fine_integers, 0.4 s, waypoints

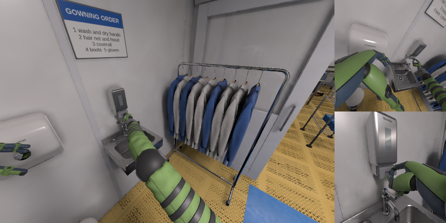R 847 278 1143, 46 57 -68, 87 -15 47, 0, tips 35 91 108, 30 119 143, 5 30 67. L 335 413 1362, 52 -61 -60, -73 -68 7, 118, tips 15 27 141, 23 -110 144, 6 -110 144. Camera 62 -6 1651, 88 -8 -47, -9 -100 0
84728,27766,114266,-19688,-20003,-12282,0,3498,9097,10814,2967,11870,14348,544,2977,6746,33460,41276,136171,22997,-9521,11128,11810,1510,2746,14094,2316,-11017,14383,612,-11026,14371

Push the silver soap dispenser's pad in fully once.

85860,28885,114450,-19658,-20003,-12335,0,3493,9093,10809,2989,11906,14337,539,2896,6820,33223,41157,136251,23002,-9537,11132,11810,1510,2746,14094,2316,-11017,14383,611,-11025,14371
